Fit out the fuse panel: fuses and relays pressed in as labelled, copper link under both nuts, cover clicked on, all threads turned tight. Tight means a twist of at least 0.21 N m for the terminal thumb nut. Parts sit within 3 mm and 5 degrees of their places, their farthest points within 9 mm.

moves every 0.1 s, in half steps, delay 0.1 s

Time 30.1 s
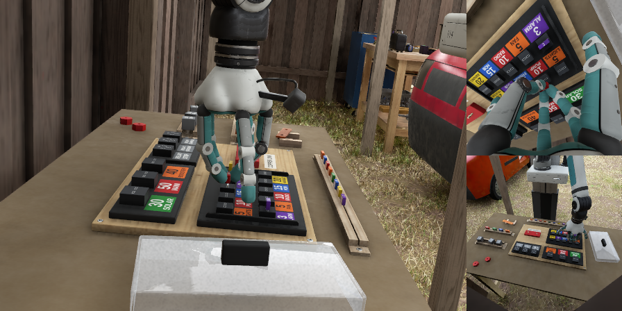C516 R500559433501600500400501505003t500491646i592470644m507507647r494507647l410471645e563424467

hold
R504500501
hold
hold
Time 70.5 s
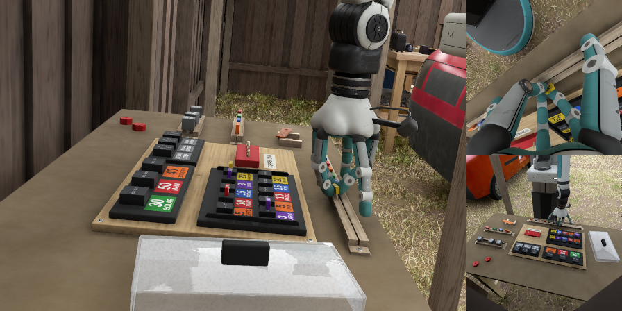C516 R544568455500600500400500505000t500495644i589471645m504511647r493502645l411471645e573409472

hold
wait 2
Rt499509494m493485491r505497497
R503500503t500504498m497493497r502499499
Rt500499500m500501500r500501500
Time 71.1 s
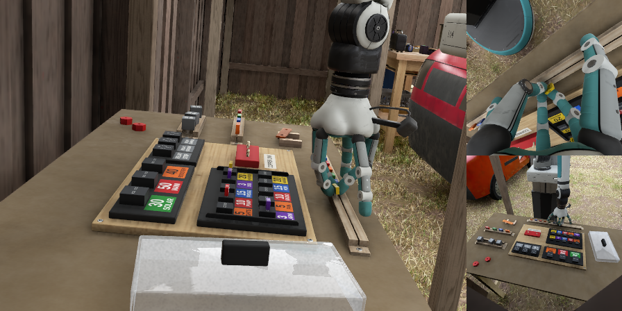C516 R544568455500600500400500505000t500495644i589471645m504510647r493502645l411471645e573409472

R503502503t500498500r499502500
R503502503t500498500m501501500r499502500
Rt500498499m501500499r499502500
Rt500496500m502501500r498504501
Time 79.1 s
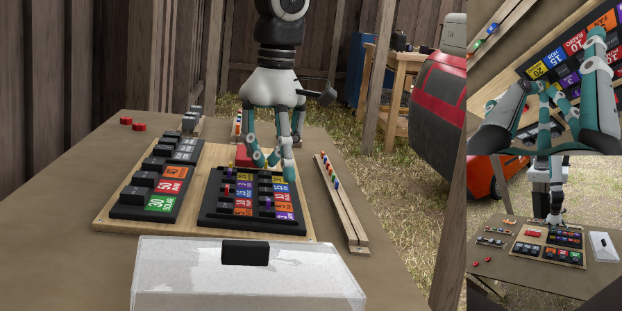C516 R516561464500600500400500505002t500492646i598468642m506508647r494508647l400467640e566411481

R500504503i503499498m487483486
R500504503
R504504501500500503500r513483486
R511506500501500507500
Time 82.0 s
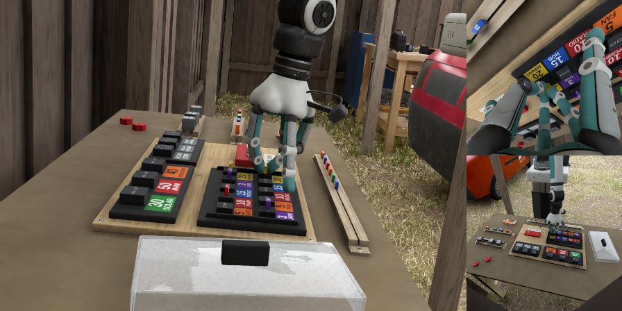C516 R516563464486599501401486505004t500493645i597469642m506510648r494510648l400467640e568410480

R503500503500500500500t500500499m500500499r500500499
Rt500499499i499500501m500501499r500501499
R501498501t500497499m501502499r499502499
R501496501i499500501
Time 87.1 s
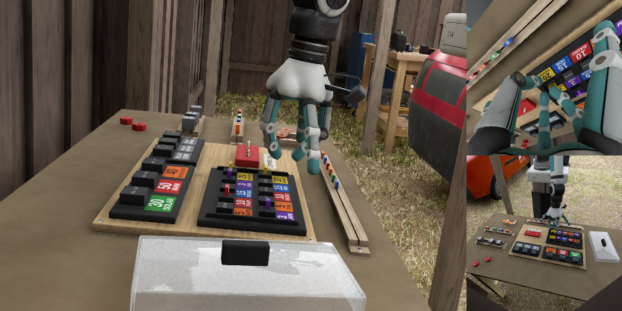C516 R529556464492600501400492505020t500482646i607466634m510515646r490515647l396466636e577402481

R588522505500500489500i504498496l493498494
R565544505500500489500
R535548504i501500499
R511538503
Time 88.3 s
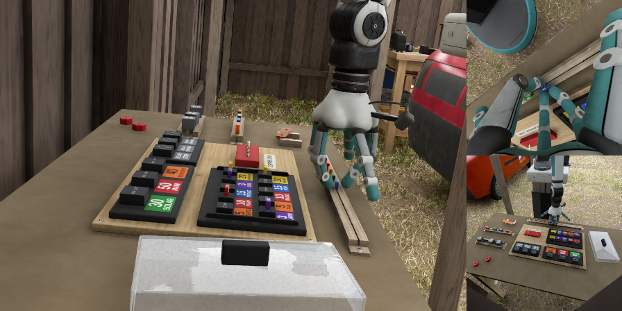C516 R546567465500600500400500506013t500486647i613463629m509512647r492512647l387464629e573407477

Rt500505500m497496500r503495500
Rt500505500m497496500r503495500
Rt500506500m497495500r504495501
Rt500502499m499498499r502498499
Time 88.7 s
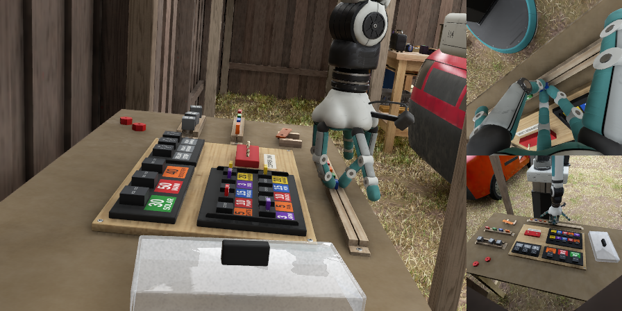C516 R546567464500600500400500505006t500490648i613463629m507509648r493509649l387464629e573407477

R503498503t500506496i498501502m497495496r505495495l501500502
R503494503t500510492i494502505m494492493r507492492l504501504
R503478503t500513491m492491492r508490491l506502505
R499458501i494502505m493492494r507490493l506502505
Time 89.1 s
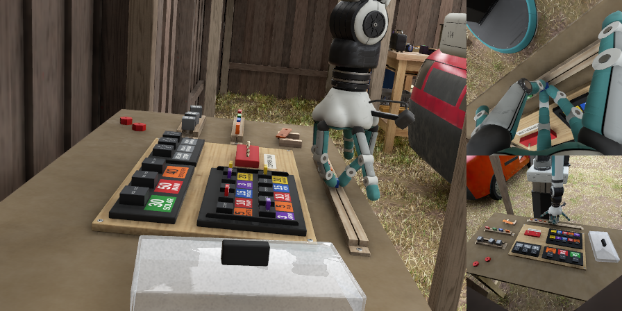C516 R546565465500600500400500505003t500491646i608465633m507508646r494508647l390464632e574405478

R482440493t500512493i494502505l506502505
R462436482i494502505l506502505
R433456468i494502504l506502504
R412482459i494502504l506502504
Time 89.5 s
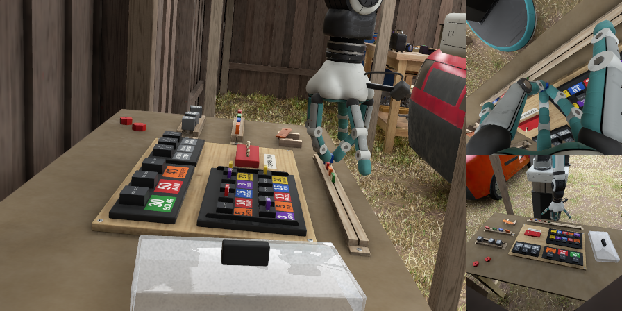C516 R538554461500600500400500505003t500492646i602467638m507508646r494508647l397467638e580400480

R400496456i493502504l506502504
R400500456i493502504r507490493l507502504
R400498456i493502504l507502504
R403498456i494502503l506502503
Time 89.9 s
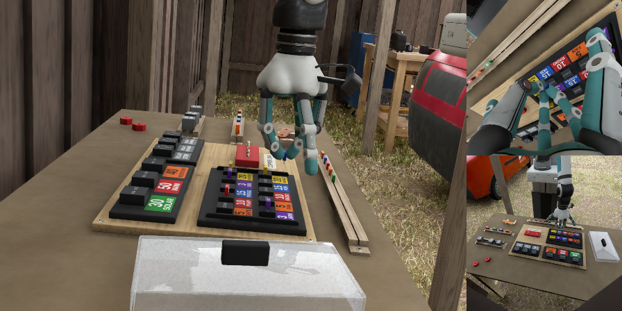C516 R516554451501600500400501505003t500492646i594469643m507508646r494508647l405469642e571409476

R413506460i495502502l506502503
R429516467
R457524481
R482526493
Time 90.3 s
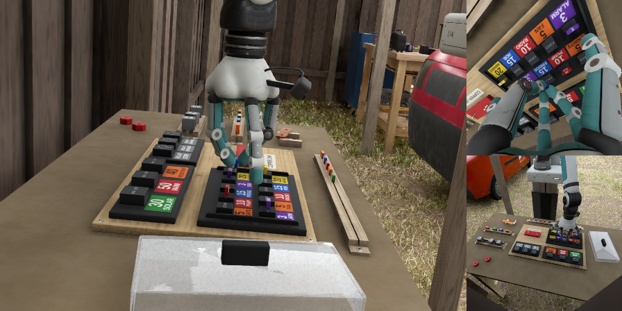C516 R501557443501600500400501505003t500492646i589471645m507508646r494508647l410471645e564419473

R497518500
R501508501
hold
hold
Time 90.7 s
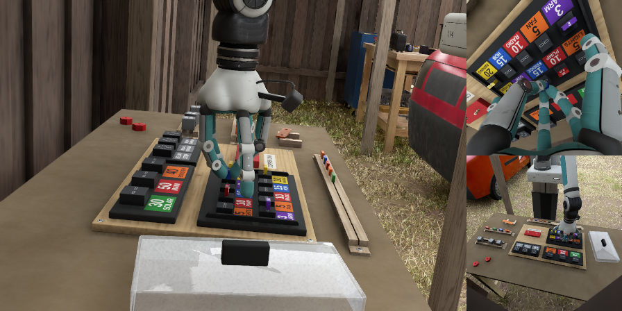C516 R500560443500600500400500505003t500492646i589471645m507508646r494508647l411471645e562421472

hold
hold
Rm494492495r508489492
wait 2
R503502503t500517489i501499500m491488491r511485488l499500499
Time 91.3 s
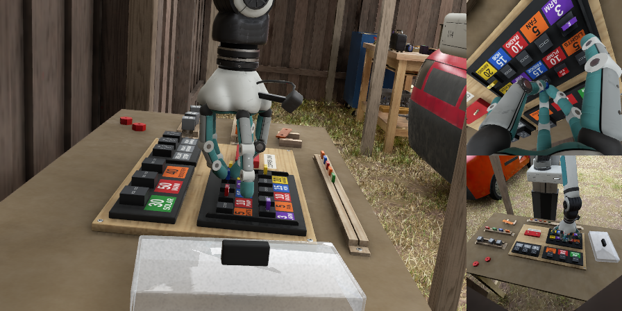C516 R500560443500600500400500505003t500492646i589471645m507508647r494508647l411471645e562421472

R503506503t500521485m489485488r513482485l499500500
R503508503
R500506503i499500501l501500500
R499504501
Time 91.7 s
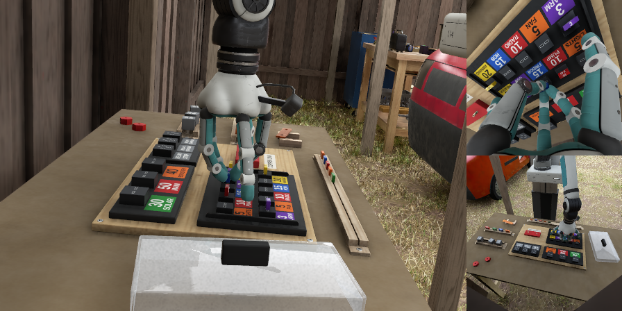C516 R500561443500600500400500505002t500492646i590470645m506508646r495508647l410471645e562422472

R499504501
R506504503500500503500
R511506503499500507500
R511510503500500517500
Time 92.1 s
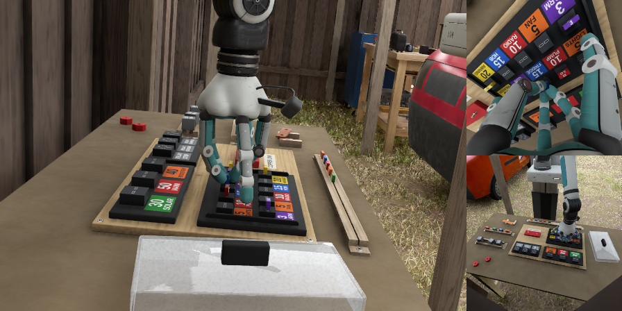C516 R500562443498600500400498505002t500493645i589471645m506508646r495508647l411471645e562421472

R509512503502500524500t500519487r512481485
R507510501502500518500
hold
hold
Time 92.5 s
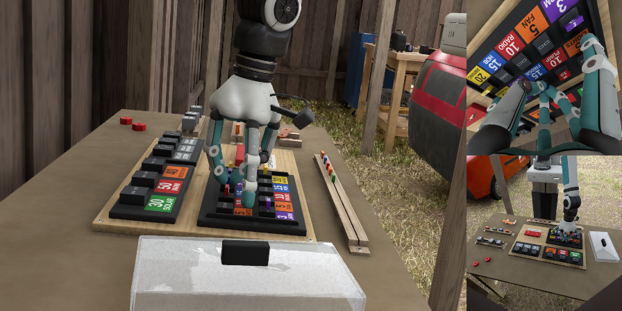C516 R501562443486599501401486505002t500493645i589471645m506508646r495508647l411471645e565419470

hold
R504516504t500520486m489484488r512480484
R506522506
R504522504
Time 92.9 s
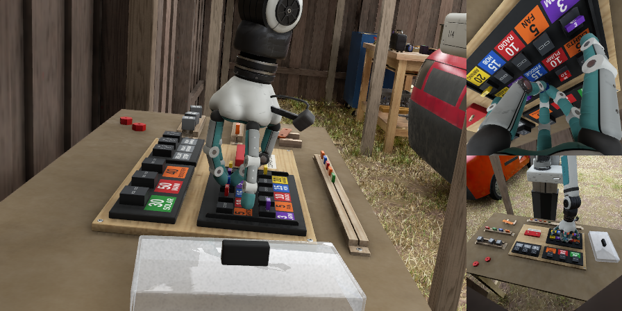C516 R501563443486599500401486505002t500493645i589471645m506508646r495508647l411471645e564419470

R504518504m488483486r513482485
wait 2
R503510503t500511494m493491494r507490494
R503502503t500499500m500499500r500499500
R503500503m501500500r499500500
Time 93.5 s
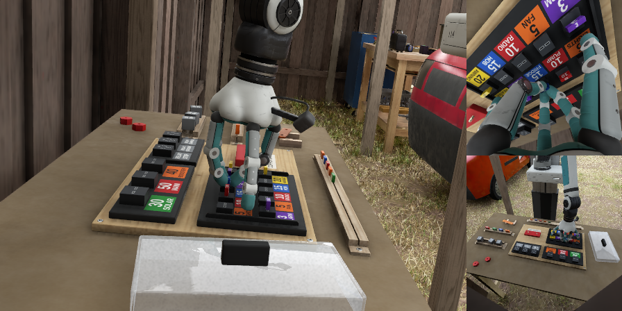C516 R501563443486599501401486505003t500493645i589471645m506509647r495509647l411471645e564419470

R503500503m500500499r500500499
R503496503t500500499m500500499r500500499
R503490503t500499500i502500499m500501499r499501499l498499499
R504476504t500495500i504499498m502503499r497504499l496499498
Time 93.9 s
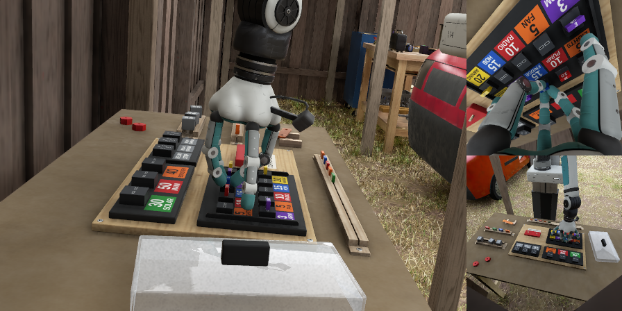C516 R501563443486599501401486505007t500491645i589471645m508511647r493510647l411471645e565419471

R510462510t500490501i513496492m503504500r495506499l486496493
R533462529500500497500t500491501i513496492l485495492
R557472550500500494500t500495501i513496492r497503500l483495489
R573484566499500493500i512496491l489496491
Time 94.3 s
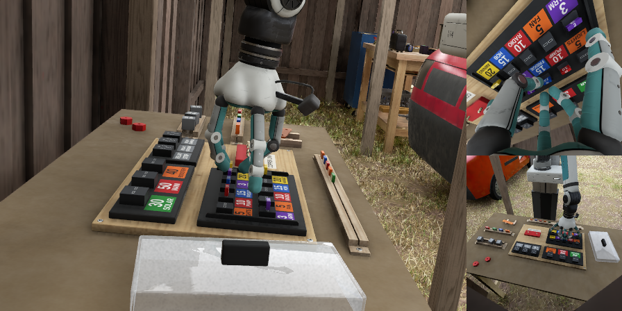C516 R505556447487599501401487505020t500482646i601467639m510514647r489515646l398467638e569411474

R580494573499500493500i510497492r500499500l492497493
R583500573501500493500i505498495
R583500573501500493500i504499496l497499497
R583498573500502492500
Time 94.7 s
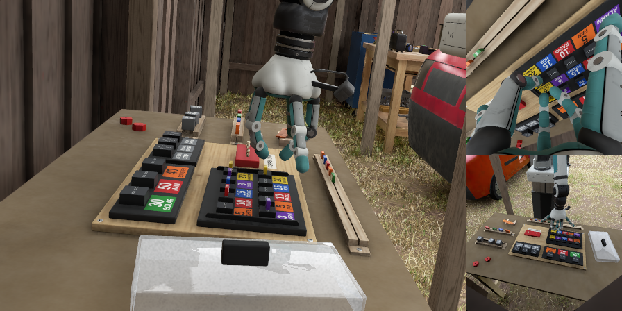C516 R522555462492600500400492505021t500482647i610464631m511515647r489515646l389464630e575403482

R584498574500502492500
R583500573499500493500
R580508570500500494500
R563530556500500494500
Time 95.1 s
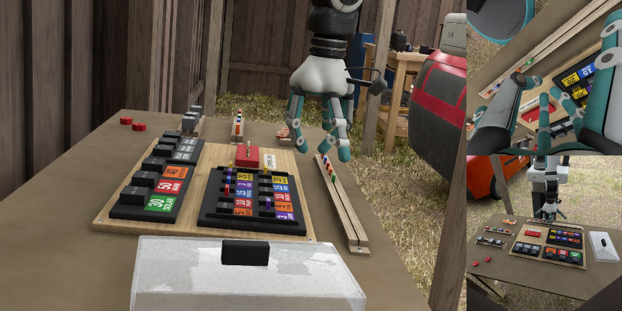C516 R540555477497600499400497505021t500482647i612464629m511515647r489515646l388463629e579398489

R541550538500500494500
R520550520
R507538507501500499500
R501522501
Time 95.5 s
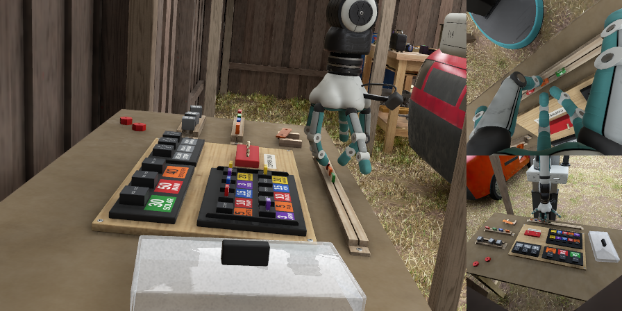C516 R547565484500600499400500505021t500482647i612464629m511515647r489515646l388463629e571404490

hold
R501500501
hold
hold
Rt500503500m498497500r502498501
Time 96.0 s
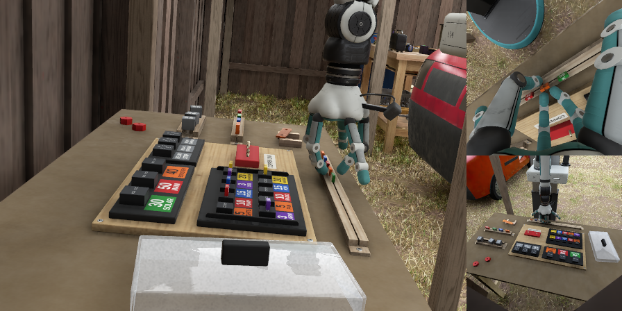C516 R547567484500600500400500505021t500482647i612464629m511515647r489515646l388463629e570405489

R501500501500502500500t500505500m497496500r503497501
Rm497496500
R501498501499500501500t500505500m496495500r504495500
R501498501499498501500t500505500m496495499r504495499
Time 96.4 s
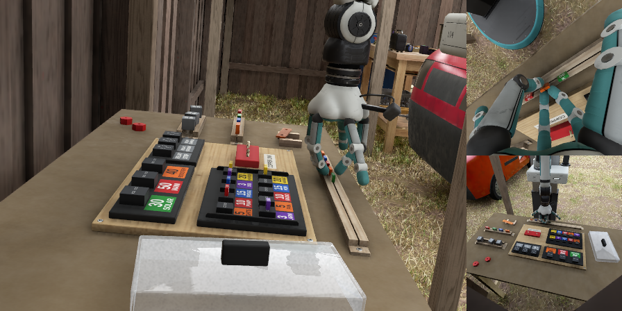C516 R547567484500600500400500506012t500487647i612464629m508511647r492512647l388463629e570405489

R501498501t500505500m496495499r504495499
Rt500505500m496494501r504495499
Rt500501499m498498499r503497499
R503498503t500505496i499500501m496496496r504495496l501501502
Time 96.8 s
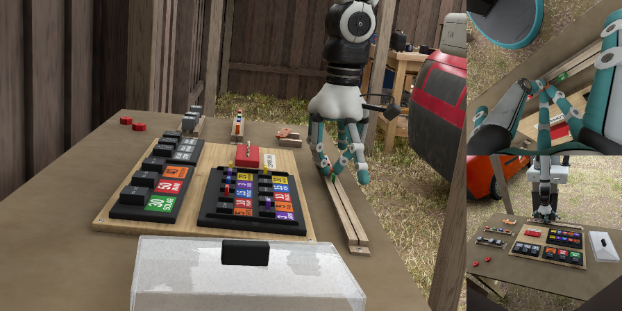C516 R547567483500600500400500505005t500489648i612464629m506507649r493509648l388463629e570405489

R503494503t500510493i495501504m494493493r506492494l504501504
R503478503t500513492i494502505m493491492r508491492l506502505
R501460499i494502505l506502505
R496442490i494502505l506502505
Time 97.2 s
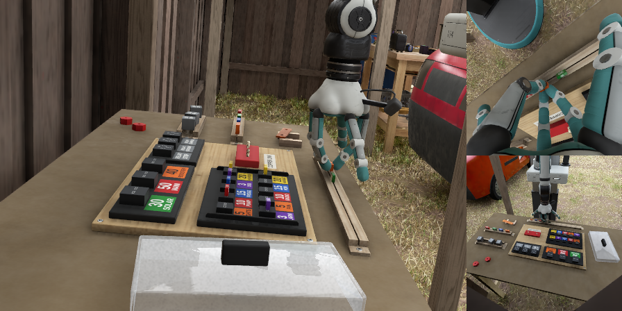C516 R547563483500600500400500505003t500491646i607465633m506507647r494508647l393465634e574402490

R483434478i494502505l506502505
R464450454i494502504l506502505
R445476433i494502504l506502504
R437492422i494502504l506502504
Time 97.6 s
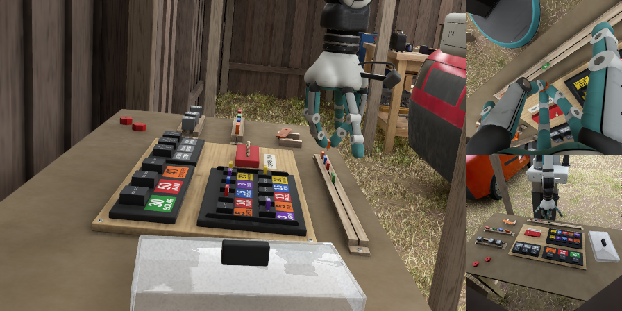C516 R540553474500600500400500505003t500491646i600467639m506507647r494508646l399467639e580398487

R437498419t500511494i493502504r507491494
R438498420i493502504m492492494l505502503
R438498420i493502504
R438498420i494502503r507490493l504501502
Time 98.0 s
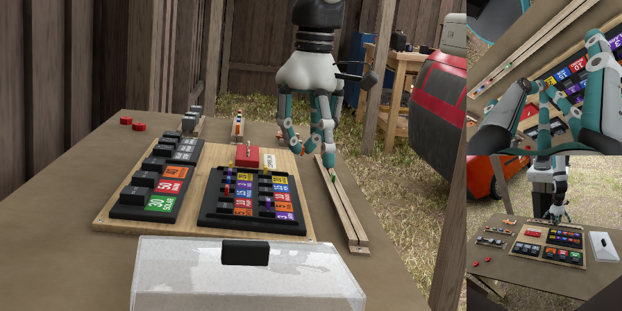C516 R526553456500600500400500505003t500491646i593470643m506508647r494508647l405469642e576404479

R438498420
R438498420m493491493l503501501
R438498420
R437498422l503501501
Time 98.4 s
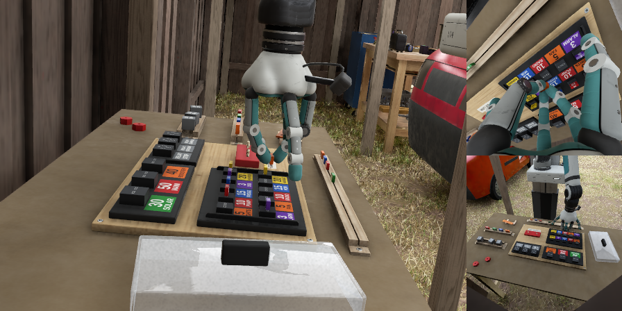C516 R512553439500600500400500505003t500491646i589471645m506507647r494508647l408470644e570412471

R438500423
R448510433
R460522447
R476528471
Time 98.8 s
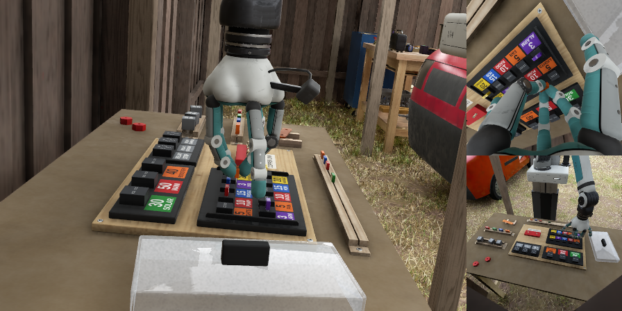C516 R501555424500600500400500505003t500491646i589471645m506507647r494508647l410471644e565424464

R493526490499498501500
R500516500
R503508503
hold
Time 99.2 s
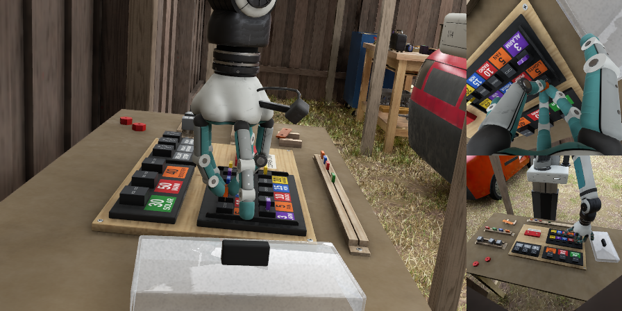C516 R499560422500600500400500505003t500491646i589471645m506507647r494508647l410471644e563427462

hold
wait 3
R501502501t500516489i501500500m490488490r511486488
R501506501t500520486m487485487r513483485
R503506503
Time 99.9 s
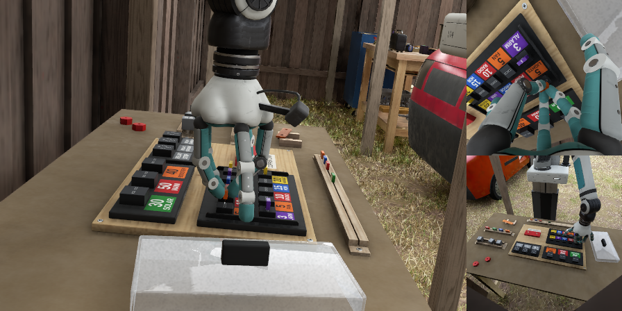C516 R499561422500600500400500505002t500492646i590471645m506507647r494508646l410471644e563428462

R503504503i499500500m487484487
R501504501l501500501
R499504501
R504504501501500501500
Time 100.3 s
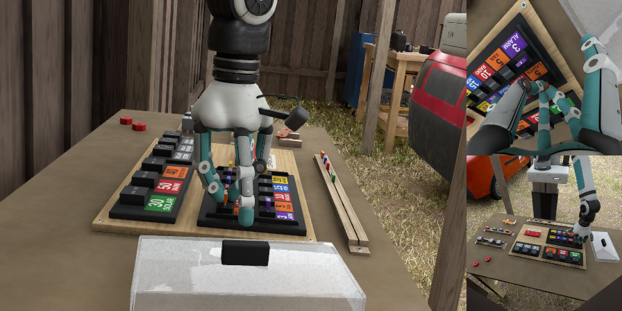C516 R499562422500600500400500505002t500492646i589471645m505507647r494507646l410471645e563429462

R511506503501500507500
R511508503502500518500
R509510503502500524500
R506510503500500517500
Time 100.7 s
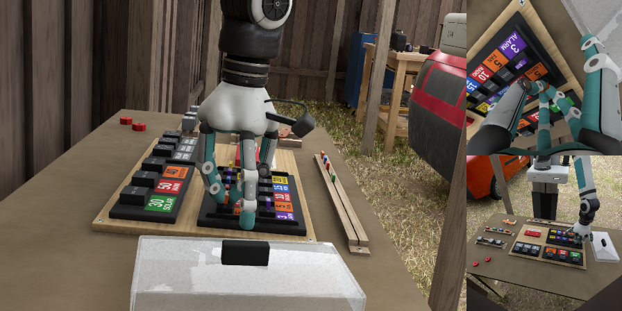C516 R500562422489599501401489505002t500492646i589471645m505507646r494507646l411471645e565426461

hold
hold
hold
Rt500520486r513483485
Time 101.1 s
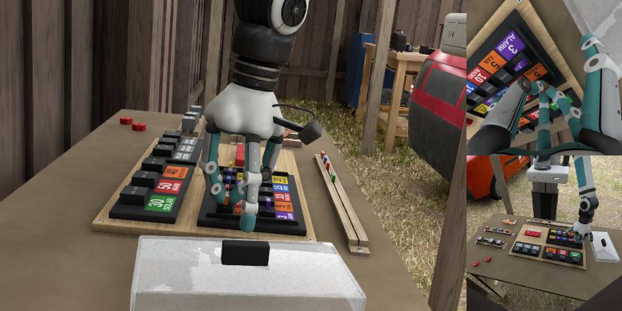C516 R500562422486599500401486505002t500492645i589471645m505507646r494507646l411471645e566425461

R500508503
R501516504
R503524506m487484486
R503522506
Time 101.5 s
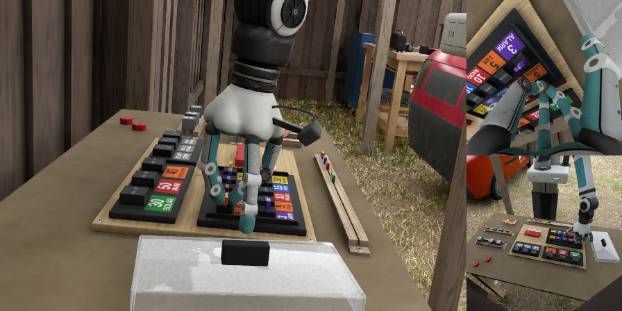C516 R500563422486599500401486505002t500493645i589471645m505508647r494508646l411471645e566426460

Rt500520486m487482485r513483486
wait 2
R503510503t500510494m493491494r507491494
R503502503t500500499m500499500r500499500
R503500503t500499500m500501500r500501500
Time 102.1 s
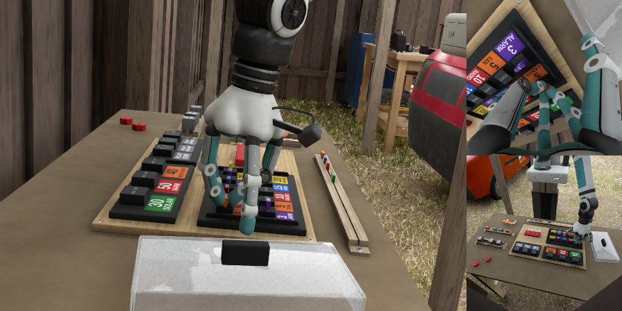C516 R500563422486599500401486505003t500492645i589471645m506508647r494509647l411471645e566425460

R503498503
R503496503t500499500m500501499r500500499
R503490503m501500499r500500499
R503474503t500495500i502500499m503503499r498503499l498500499
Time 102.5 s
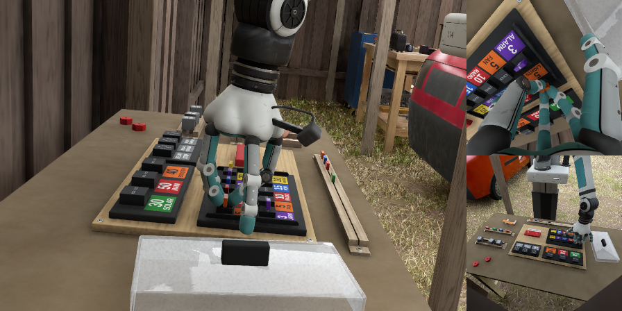C516 R500563422486599501401486505007t500490645i589471645m507510647r492510647l411471645e566425461

R509458508t500491500i511496494m504505499r497504499l488496493
R526458534t500492501i516495491r497504500l485495491
R542468563500500497500l485495491
R553482583500500494500i512496491m501502501l488496491
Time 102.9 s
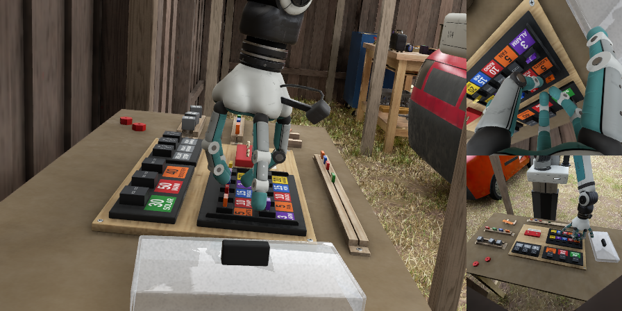C516 R505555429487599500401487504019t500482646i602467638m510514646r490514646l398467638e570416465

R559494591500502494500i509497492l490497492
R563498593500502494500i508498493
R565498594500500494500r500501500
R565498594500500494500i503499498
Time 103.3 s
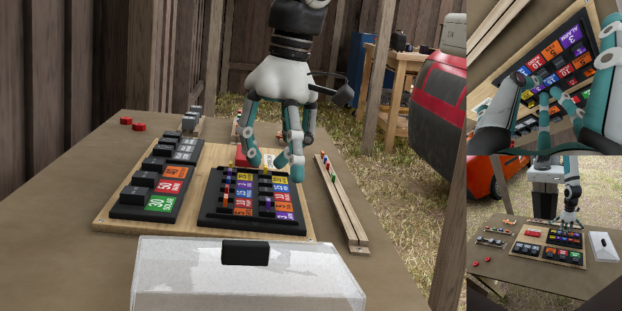C516 R517554448491600500401491505021t500481646i612464630m511515647r489514646l388464630e574407474

R563500593500500494500l499500499
R563498593500500494500
R563498593501500493500
R565498594
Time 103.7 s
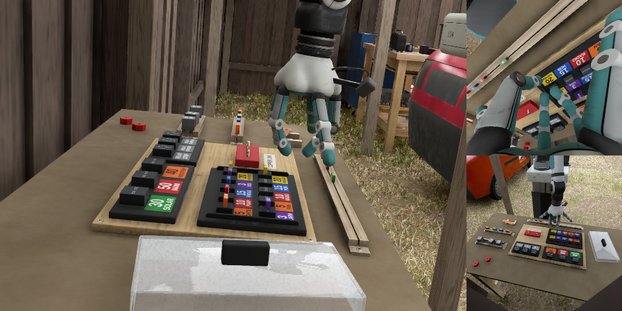C516 R531554468495600500400495505021t500481646i613463629m511515647r489515646l389464631e577401484

R562500594501500496500l498499498
R562502594500500494500
R560508590500502494500
R547532569501502496500
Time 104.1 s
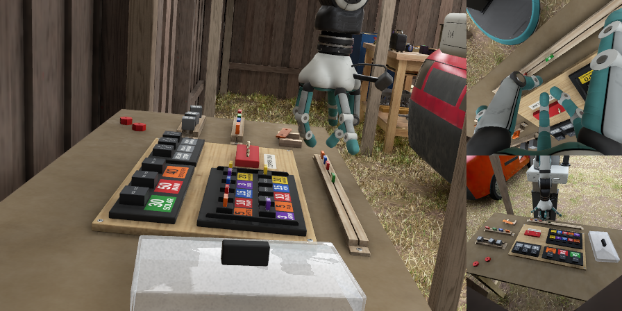C516 R544555487498600499400498506021t500481646i613463629m511515647r489515646l387463629e580397494

R530552544501500496500
R514554520
R504542507
R503522503
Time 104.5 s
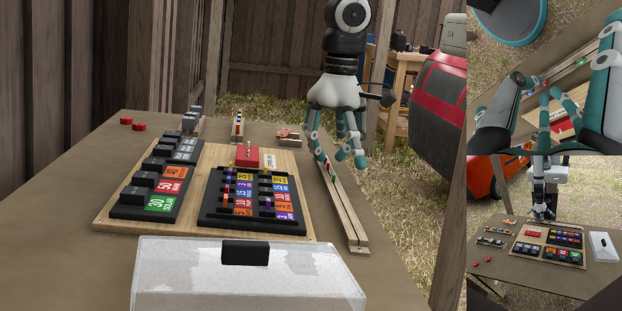C516 R548566493500600500400500506021t500481646i613463629m511515647r489515646l387463629e571404496

R501508501
hold
hold
hold
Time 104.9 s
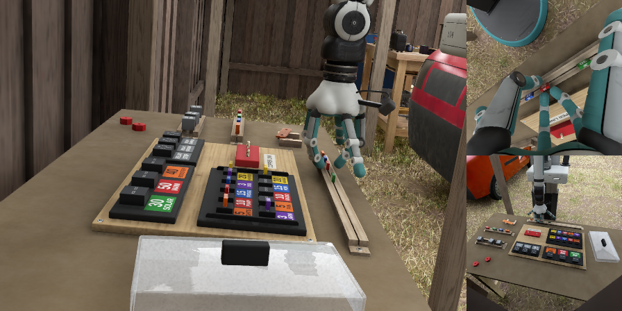C516 R548567493500600500400500506021t500481646i613463629m511515647r489515646l387463629e570405496

Rt500503500m498497500r501497500
R501498501500502500500t500504500m497495500r502496500
Rt500504500
R503498500500500500500t500504500m497495499r503496500
Rt500504500m496495499r503496500
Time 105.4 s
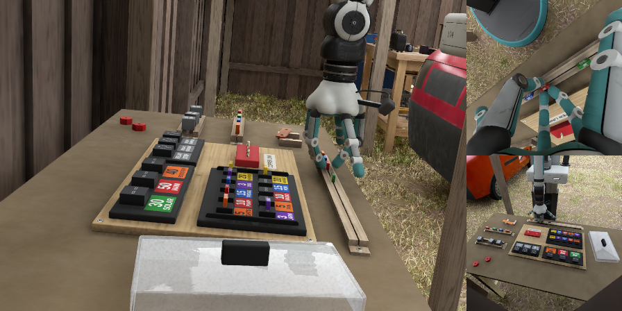C516 R548567493500600500400500506012t500486646i613463629m508511647r491511647l387463629e570405496

R501500501t500504500r503496500
Rt500504500m497496500r503496500
Rt500504500m496495501r504496499
R503496503t500501499m498498498r502498498
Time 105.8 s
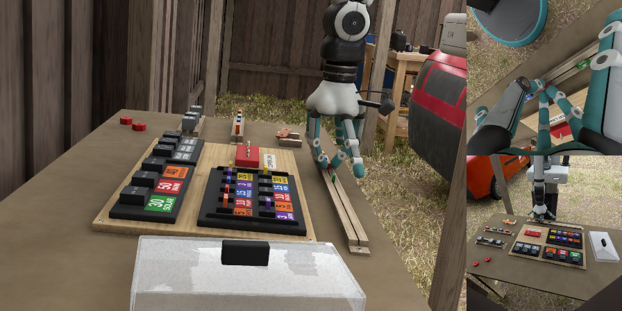C516 R548567493500600500400500506006t500489647i613463629m506508648r493509648l387463629e570405496

R503492503t500505496i498501502m496495495r505495495l502501502
R503478503t500510493i495502505m494492492r507492493l505502505
R501460499t500512493i493502506m493491493r508491493l507502506
R491440486t500510494i493502506l507502506
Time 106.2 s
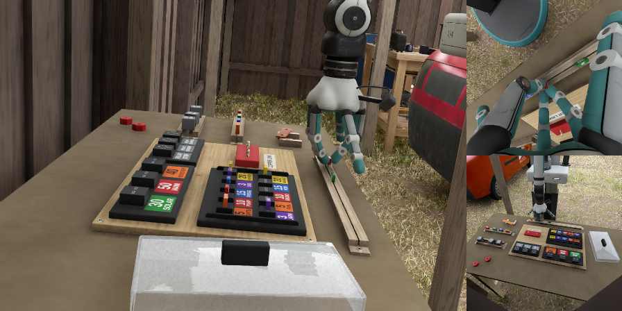C516 R548562493500600500400500506003t500490645i609465633m506507646r494507646l391465633e574401496

R481434468i494502505m493492494l506502505
R463454441500498500500i494502505l506502505
R448482421i494502504l506502505
R441496412
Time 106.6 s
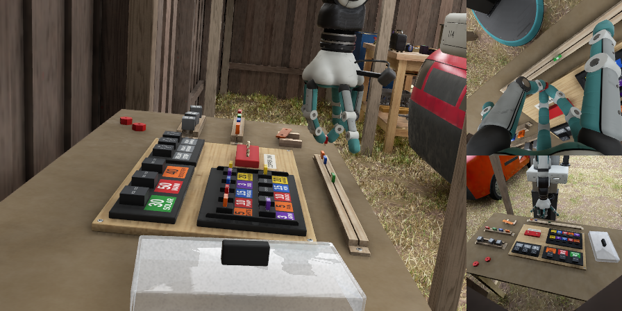C516 R540553481500600500400500505003t500490645i602467639m506507647r494507646l398467638e580397491

R440498410499500501500
R442498410i496501502
R444498412i495502503
R444498412i494502503
